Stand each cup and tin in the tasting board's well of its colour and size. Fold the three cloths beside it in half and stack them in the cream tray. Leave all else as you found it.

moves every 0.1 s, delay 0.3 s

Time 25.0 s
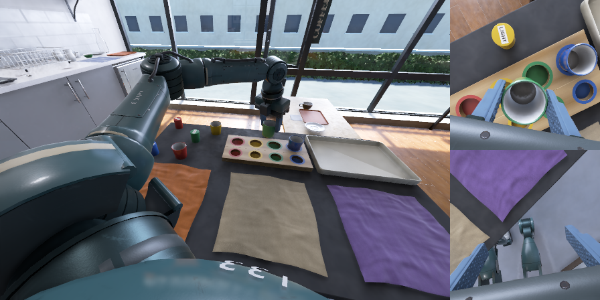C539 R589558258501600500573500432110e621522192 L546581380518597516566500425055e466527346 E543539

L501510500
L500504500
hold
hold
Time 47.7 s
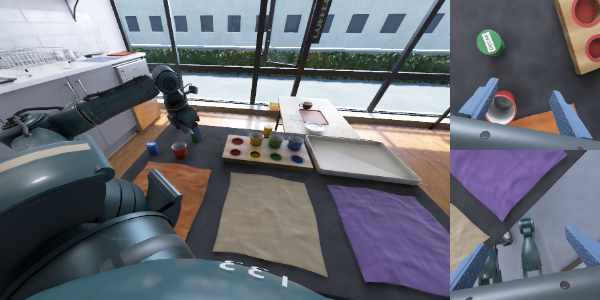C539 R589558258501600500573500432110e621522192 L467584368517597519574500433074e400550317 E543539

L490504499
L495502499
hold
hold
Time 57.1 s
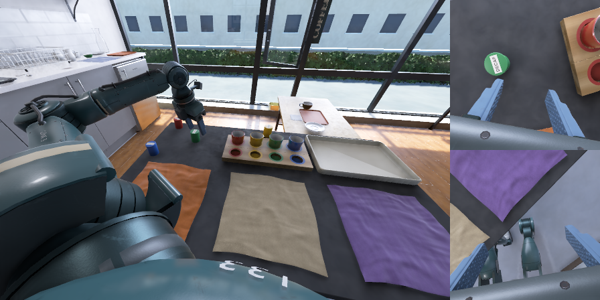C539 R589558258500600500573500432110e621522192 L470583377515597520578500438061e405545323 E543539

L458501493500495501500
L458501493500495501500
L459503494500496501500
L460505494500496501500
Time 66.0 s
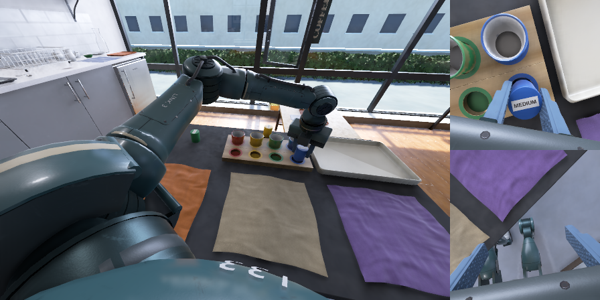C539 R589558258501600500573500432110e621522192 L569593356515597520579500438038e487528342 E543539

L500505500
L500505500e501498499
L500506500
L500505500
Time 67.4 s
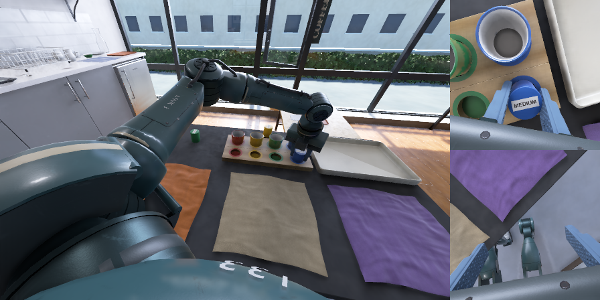C539 R589558258501600500573500432110e621522192 L569598357515597520579500438038e488529342 E543539

hold
hold
hold
L500497500
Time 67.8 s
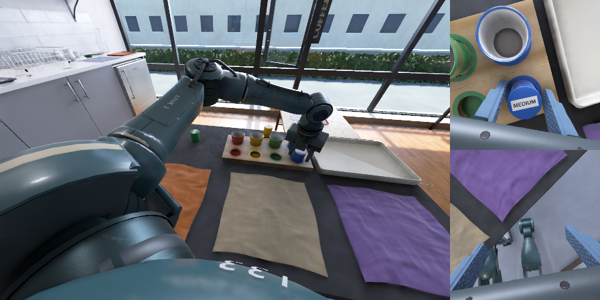C539 R589558258501600500573500432110e621522192 L569598357515597520579500438051e488529342 E543539

L500492500
L500483500
L498477501
L489474504
L478474508500499500500
L468482511
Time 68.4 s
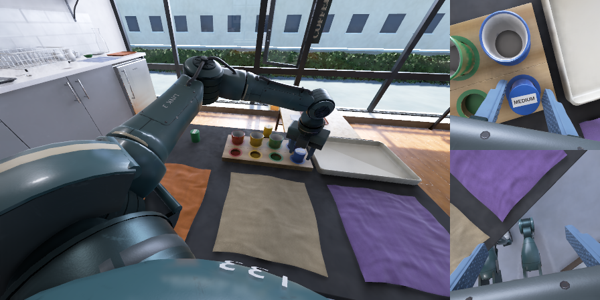C539 R589558258501600500573500432110e621522192 L569594357515597520579500438051e487528342 E543539

L462493514500499500500e464494506
L460499515500498500500
L460500514
L460500515
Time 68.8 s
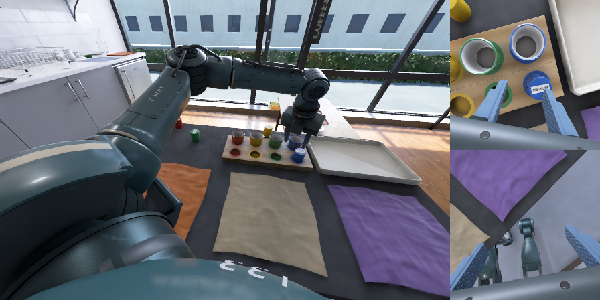C539 R589558258501600500573500432110e621522192 L560584360515597520579500439051e477524344 E543539

L460500515500499501503
L459500514
L460500514500499500500e464505496
L460500515499499500500e465505494
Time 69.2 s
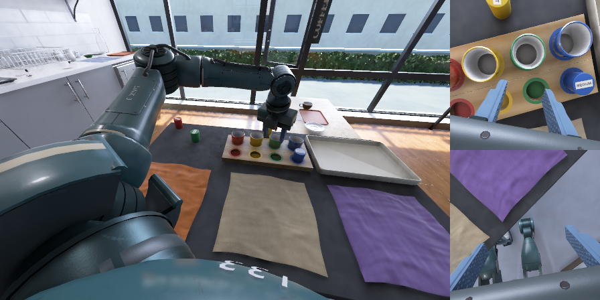C539 R589558258501600500573500432110e621522192 L542583366516597520580500440051e460524345 E543539

L460501515499499500500e466507493
L460501514500499500500
L460500514500499501503
L460500515500499501500
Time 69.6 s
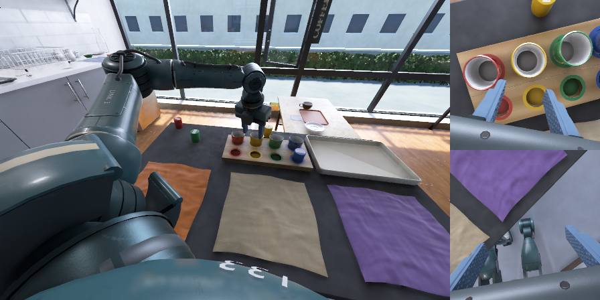C539 R589558258501600500573500432110e621522192 L524583373515597520581500441054e443527344 E543539

L460500515500499500500
L460501515500499500500
L460501515
L460501515500498501500
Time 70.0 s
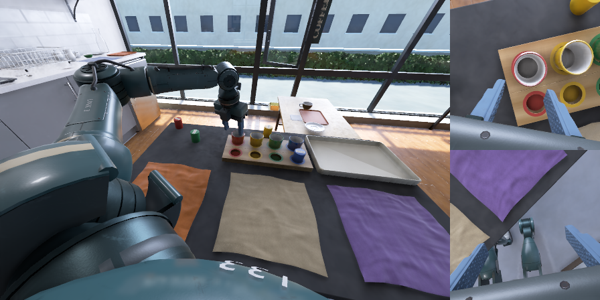C539 R589558258501600500573500432110e621522192 L506584379514597520582500442057e429532339 E543539

L460501515
L461502515501499500500
L462505514
L468509511500499500500
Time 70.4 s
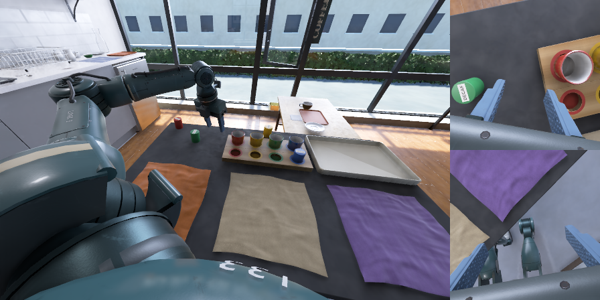C539 R589558258501600500573500432110e621522192 L488584385514597520583500444057e418537333 E543539

L476511508
L485509506500499501500
L492505504
L497502501
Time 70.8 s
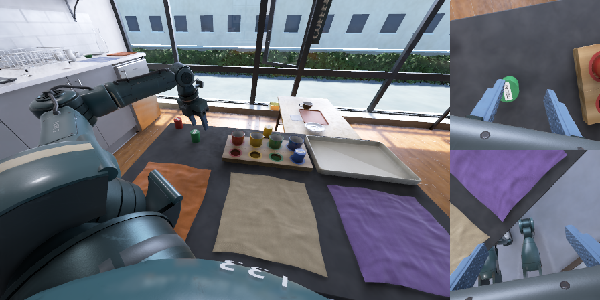C539 R589558258501600500573500432110e621522192 L472587391514597521584499445057e410542328 E543539

L499501500
hold
hold
L500503500
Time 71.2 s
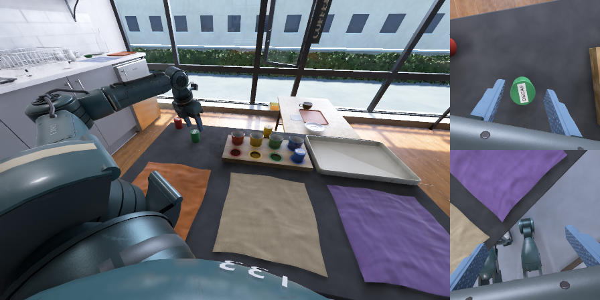C539 R589558258501600500573500432110e621522192 L467589392513597521584500446057e409543327 E543539

L500506500
L500512500
L500517499
L500519499
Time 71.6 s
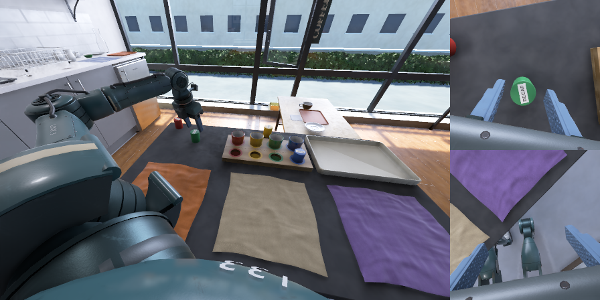C539 R589558258501600500573500432110e621522192 L467590393513597521584500446057e409543327 E543539

L499517500
L499513500
L500508500
L500503500
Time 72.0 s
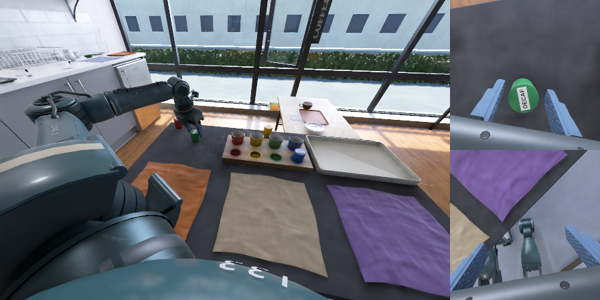C539 R589558258501600500573500432110e621522192 L467598392513597521584500446057e408544326 E543539

L500501500
hold
hold
L500500500500500500495
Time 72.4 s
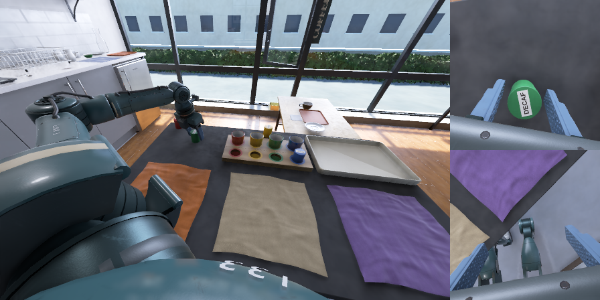C539 R589558258501600500573500432110e621522192 L467601392513597521584500446057e408544326 E543539

hold
hold
L500500500500500500495
hold
L500500500500500500495
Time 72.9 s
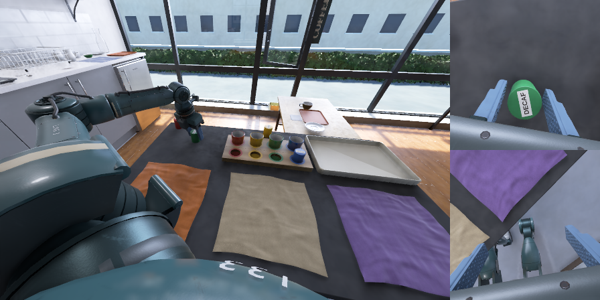C539 R589558258501600500573500432110e621522192 L467601392513597521584500446052e408544326 E543539

hold
L500500500500500500495
hold
L500500500500500500495
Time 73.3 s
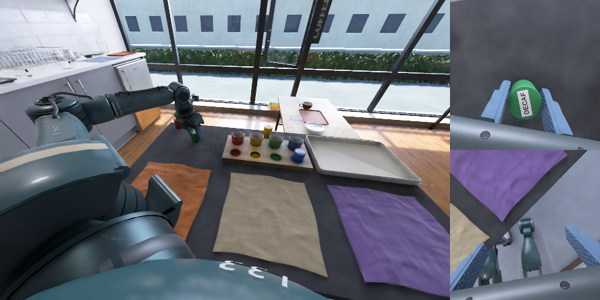C539 R589558258501600500573500432110e621522192 L467601392513597521584500446042e408544326 E543539

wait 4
L500496500
L500492500
L500486500
L501480500
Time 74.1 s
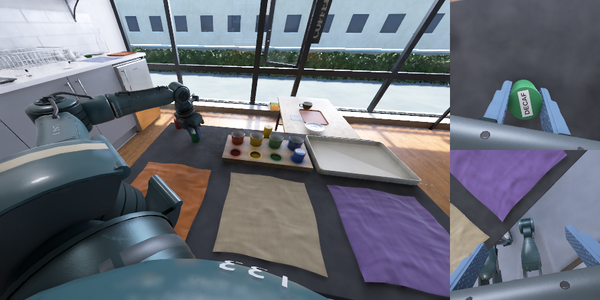C539 R589558258501600500573500432110e621522192 L467600392513597521584500446038e408544326 E543539

L503472499
L506468498
L515471494
L524479490499501500500
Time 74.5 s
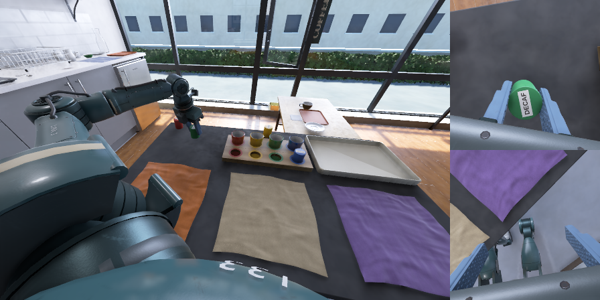C539 R589558258501600500573500432110e621522192 L467593392513597521584500446038e408544326 E543539

L530488488
Re500501500 L533496487500501500500e513489510
L534500486500502500500e514488510
L534500486e515490510
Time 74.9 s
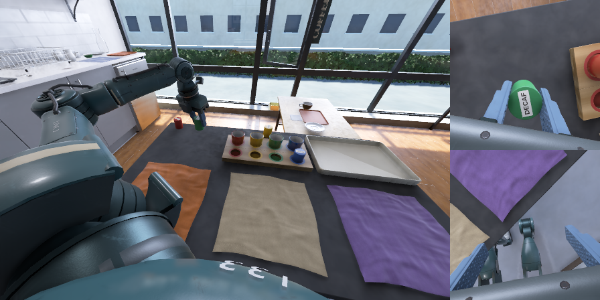C539 R589558258501600500573500432110e621522192 L475582389514597520584500445038e411542329 E543539

L534501486e516490510
L534500486500501499500e520488511
L534500486500502499500
L534500486
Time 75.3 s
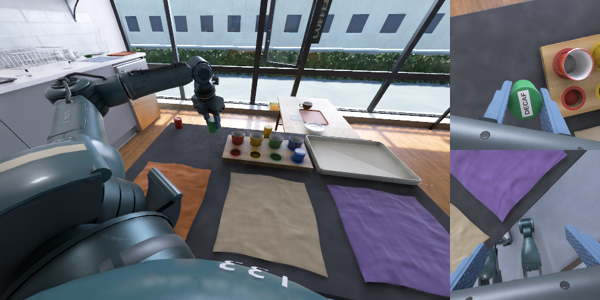C539 R589558258501600500573500432110e621522192 L490581383514597520583500444038e418537333 E543539

L534500486500501500500
L534500486500501500500
L534500486
L534500487500501500500
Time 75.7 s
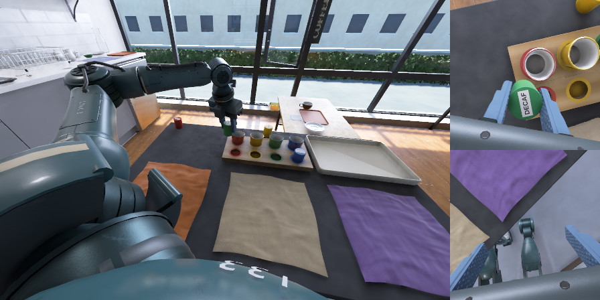C539 R589558258501600500573500432110e621522192 L505581377514597520582500442038e427532338 E543539

L533500487500502500500e528488506
L534500486
L534499486500501499500
L534500486
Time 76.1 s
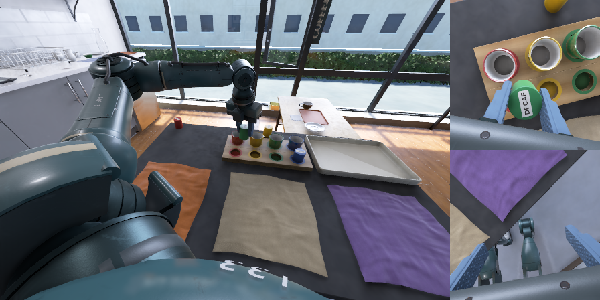C539 R589558258501600500573500432110e621522192 L521581371514597520581500441038e439528342 E543539

L533501486500501500500
L533503487500502500500
L530511488e529499501
L526519489500501499500e526501500
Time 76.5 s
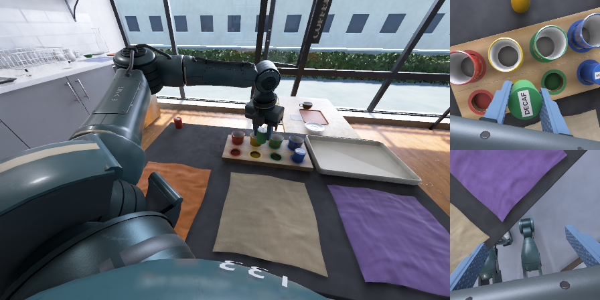C539 R589558258501600500573500432110e621522192 L536581365515597520580500440038e452524344 E543539

L517521493
L508520497
L502515499
L500509499
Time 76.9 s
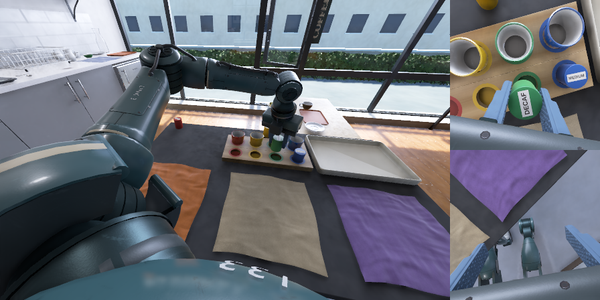C539 R589558258501600500573500432110e621522192 L548587360515597519579500438038e465523345 E543539

L500504500
hold
hold
hold
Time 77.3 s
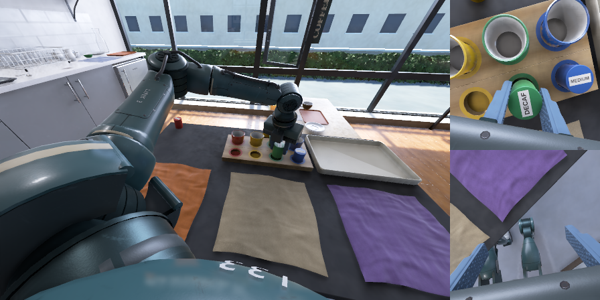C539 R589558258501600500573500432110e621522192 L550593360516597519579499438038e467526346 E543539

L499501500
L499503501
L499505501
L500505500
L500505499
L500506499
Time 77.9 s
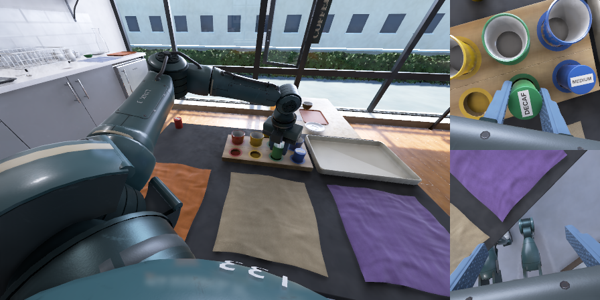C539 R589558258501600500573500432110e621522192 L550594360516597519579500438038e467527346 E543539

L500506500
L500504500
L500503500
L500503500
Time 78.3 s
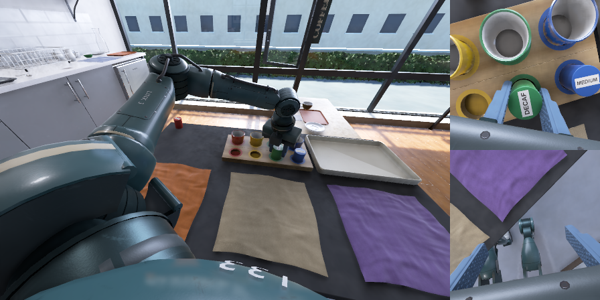C539 R589558258501600500573500432110e621522192 L549596360516597519579500438038e468528346 E543539

hold
hold
L500500500500500500513
hold
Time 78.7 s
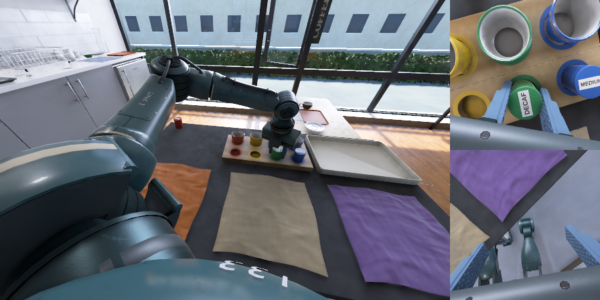C539 R589558258501600500573500432110e621522192 L549598360516597519579500438038e468529346 E543539

hold
hold
hold
hold
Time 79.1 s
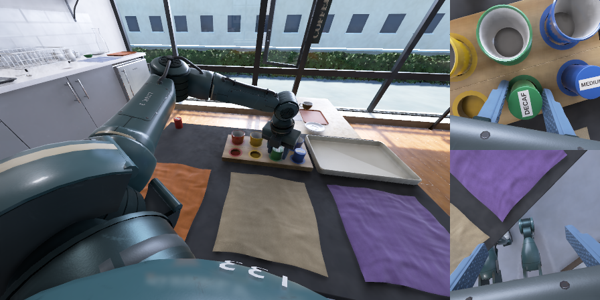C539 R589558258501600500573500432110e621522192 L549598360516597519579500438051e468529346 E543539

L500497500
L500492500
L500485500
L500479502
L501474509e500487497
L502473517
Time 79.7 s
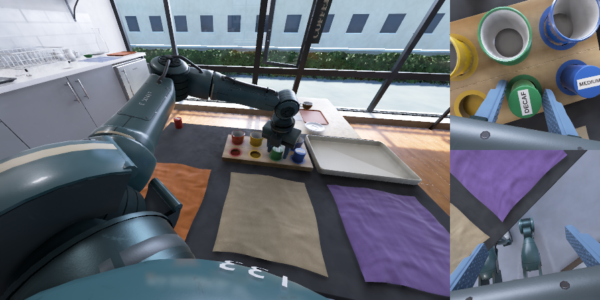C539 R589558258501600500573500432110e621522192 L549596360516597519579500438051e468528346 E543539

L501480527
L501490535500499501503
L501497538500498501500
L502500538500498500504
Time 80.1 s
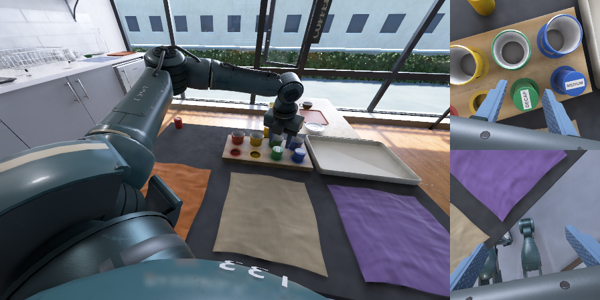C539 R589558258501600500573500432110e621522192 L550586364516597519579499438051e467524345 E543539

L502501539
L502502538501499500500
L501504538501498501500
L501507537
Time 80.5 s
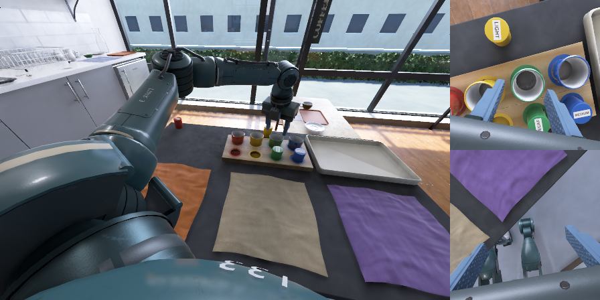C539 R589558258501600500573500432110e621522192 L550583380515597519580500440058e471526345 E543539

L502510530
L501511522
L501508514
L501504508
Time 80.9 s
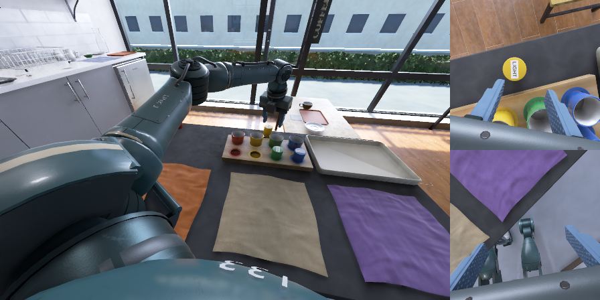C539 R589558258501600500573500432110e621522192 L550585396514597519581500441058e481531344 E543539

L500502504
hold
hold
hold
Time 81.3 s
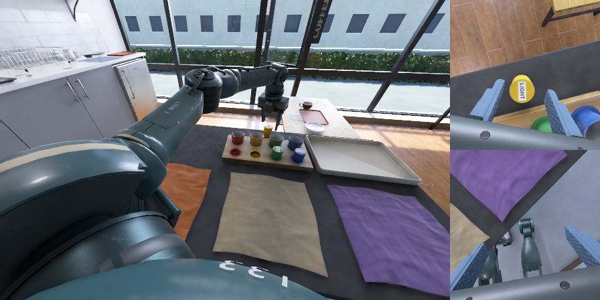C539 R589558258501600500573500432110e621522192 L551589403514597519581500441058e487535343 E543539

L500503500
L500506500
L500512500
L500516499501499499500e495503502
L500519499e496504502
